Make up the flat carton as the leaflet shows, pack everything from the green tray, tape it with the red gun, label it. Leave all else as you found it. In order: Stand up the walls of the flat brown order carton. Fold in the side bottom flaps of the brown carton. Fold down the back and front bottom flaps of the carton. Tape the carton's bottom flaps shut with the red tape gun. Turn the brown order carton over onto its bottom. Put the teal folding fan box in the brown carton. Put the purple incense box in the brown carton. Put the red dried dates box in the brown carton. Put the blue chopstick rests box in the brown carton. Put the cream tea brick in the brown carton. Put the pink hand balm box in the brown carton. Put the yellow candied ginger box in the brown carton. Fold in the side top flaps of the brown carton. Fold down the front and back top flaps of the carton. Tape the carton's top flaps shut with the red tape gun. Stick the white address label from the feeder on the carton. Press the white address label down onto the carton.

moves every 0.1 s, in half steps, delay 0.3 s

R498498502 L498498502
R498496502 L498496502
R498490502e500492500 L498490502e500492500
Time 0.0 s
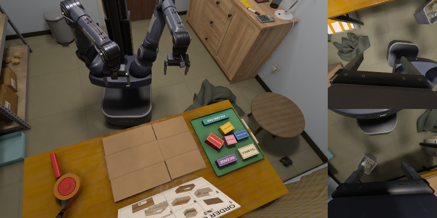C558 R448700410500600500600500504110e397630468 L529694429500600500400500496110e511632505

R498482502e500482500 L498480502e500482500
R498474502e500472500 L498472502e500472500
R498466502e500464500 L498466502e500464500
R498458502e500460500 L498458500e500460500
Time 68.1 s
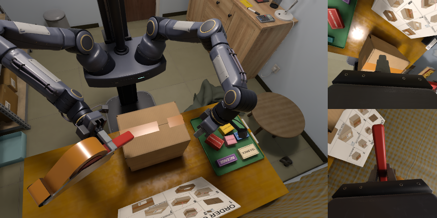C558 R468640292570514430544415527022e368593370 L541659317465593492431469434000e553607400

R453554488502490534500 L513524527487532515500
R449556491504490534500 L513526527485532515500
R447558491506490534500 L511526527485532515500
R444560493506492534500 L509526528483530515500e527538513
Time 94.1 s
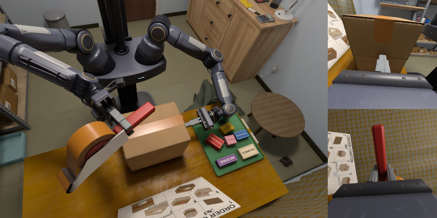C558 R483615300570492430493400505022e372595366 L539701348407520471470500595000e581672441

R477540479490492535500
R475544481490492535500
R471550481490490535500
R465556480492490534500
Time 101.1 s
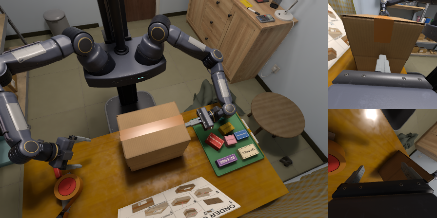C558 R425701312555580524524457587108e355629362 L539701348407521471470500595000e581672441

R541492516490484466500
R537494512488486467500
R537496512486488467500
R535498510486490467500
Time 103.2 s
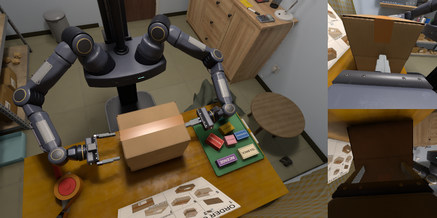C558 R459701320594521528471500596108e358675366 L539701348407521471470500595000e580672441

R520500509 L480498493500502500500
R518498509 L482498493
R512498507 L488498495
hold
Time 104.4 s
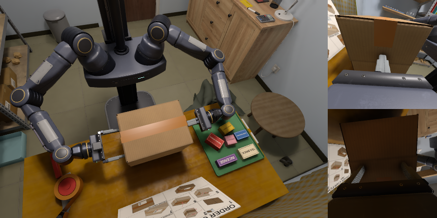C558 R465694322593518533471478593108e360671362 L534694345405517474471478593000e581669437

R510482503536502508500 L492482500535498516500
R510488505536502506500 L492488502533498516500
R510494505536504508500 L492494500533498516500
R510500505536504508500 L492498500535498518500
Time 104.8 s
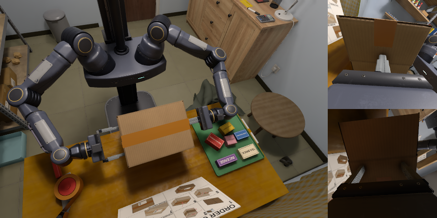C558 R466688322592513537475448582108e361666360 L534688345403511476474448581000e582665436

R510502503536502508500 L492500500535498518500
R510506503537502510500 L492506500535498516500
R510510505537504510500 L492510500535496516500
R508510506535504510500 L492508500533496514500
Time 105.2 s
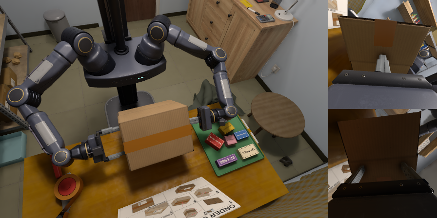C558 R466688322592509537480429567108e362665359 L535688345403505476479429567000e581665435

R508510506537504510500 L490508503535496514500
R510510503535504510500 L492508500535496514500
R510508503537504510500 L492506500535496516500e498508500
R510504505535504512500 L492504500535496516500e498506502
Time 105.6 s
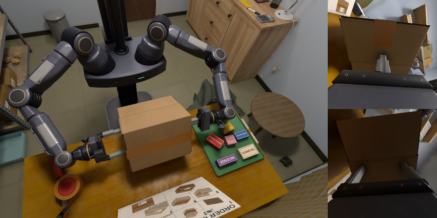C558 R467690322593506537487412546108e363665358 L535690345404501473486412546000e581665435

R510500505535504512500 L492500500535496514500e500500502
R510500505535504512500e504496496 L492498500535496514500
R510498505535504512500 L492496500535496514500
R508498506535502512500 L492496500537496514500
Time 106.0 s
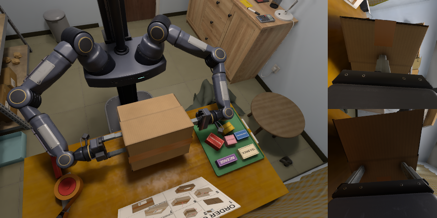C558 R467692322594503534496402520108e364664357 L535692345405498469496402520000e582666436

R508498506535502512500 L492496500535496512500
R510498505535504514500 L494496500535496512500
R510496505535504514500 L494496500535496512500
R508496506533504514500 L492496500537494512500
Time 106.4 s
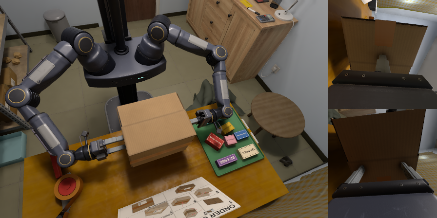C558 R468692322595502533505400493108e363662357 L536692345406498465505400493000e583664438

R508498506533504514500 L492496500537494512500
R510498505533504514500 L494496500535496512500
R510498503535504516500 L494496500537496512500
R508496506533502516500 L492496500537496510500
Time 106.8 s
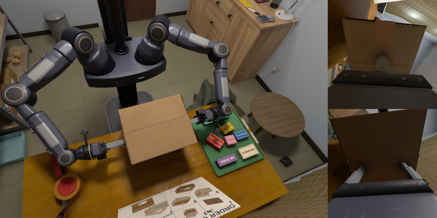C558 R468692321595504530515408464108e363657356 L536692346408500460515408464000e584658440

R508496506533502516500 L492496500537496510500
R508500506533502516500e510482491 L494498498537496510500
R508504506535502516500 L494502498537496510500
R508506506533502516500 L494506500535496510500
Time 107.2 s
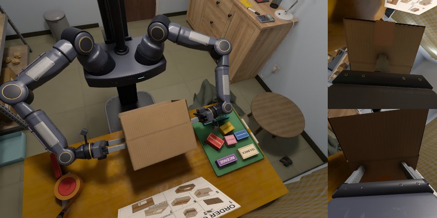C558 R469692321596508528524423441108e364651354 L537692346409504458523422441000e585653440

R508508506533502516500 L492508500537496510500
R508514506533500516500 L492512500539496510500
R508518504533500516500 L492516498537498510500e495492482
R510522503533500518500 L494522498537498510500e495502482
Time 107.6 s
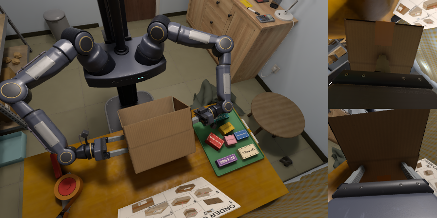C558 R469694321595512529530444423108e366647353 L537694346410510457531444423000e585647438

R510526505533500518500 L494526500537498510500e493496476
R508532506533500516500 L494530500537498510500e493502474
R508536506533500516500 L492536500536500508500
R508542506533498516500 L492544498536500508500
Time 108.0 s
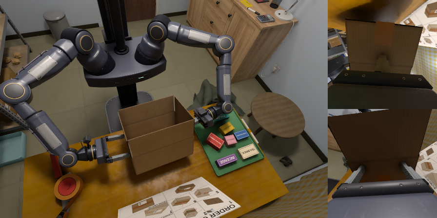C558 R470699321594516531535466412108e369646351 L538699346410515458535466413000e585646436

R508538506529498517500 L494538498534500508500
R508526506521498511500 L492526498522500505500
hold
R506500508500498500500 L490502503502500500500
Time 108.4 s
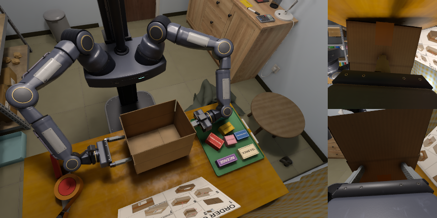C558 R470709321591521535537497407108e377648347 L538708346409520463537497407000e582648429

hold
hold
R468492496500500502500 L519488513498506494500
R427482486500504504500 L543476526495510488500
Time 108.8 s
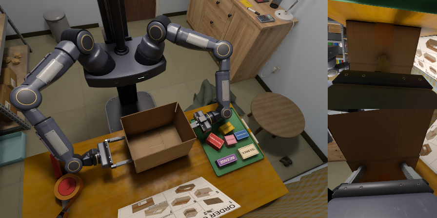C558 R470709320591521536537499407108e378649347 L538709346410521463538500408000e582648428

R403476487498512506500 L539478526491514480500
R400476497499520510500e424452540 L521488521489520477500
R402478501499522512500 L513494515489522475500
R402478501499522510500 L513496513489522473500
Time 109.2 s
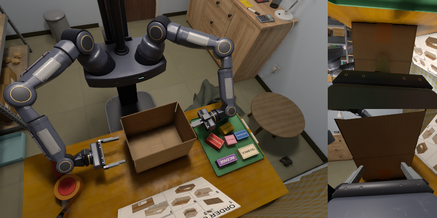C558 R457706318592523532533500406108e370643351 L545706350409527468531493405000e583643429

R406480501499522510500 L513496513489522473500
R402480503499524512500 L515496513489522473500
R404478503499522510500 L515496511489522475500
R402478503499522510500 L517494511489522475500
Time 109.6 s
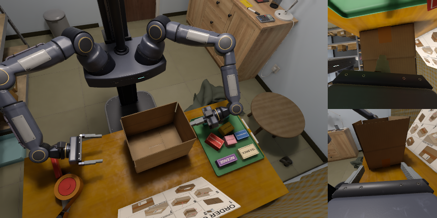C558 R436702318594532515515501401108e354631362 L548705353412543480512480403000e581636427

R404478501499522512500e465456556 L518494509489522475500
R410478503499520510500 L520492509487524475500
R446486503498512506500 L518492507489524475500
R480494503 L518490505489524475500
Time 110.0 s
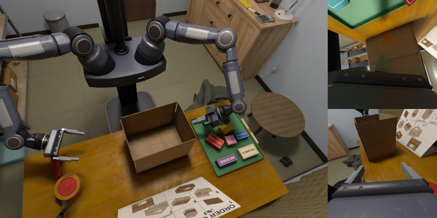C558 R417698318592539500500501400108e347622371 L551704354418557489494472404000e580630425

L520490505489524475500
L520488503489524475500
L518486501489522475500
L518484499489524475500
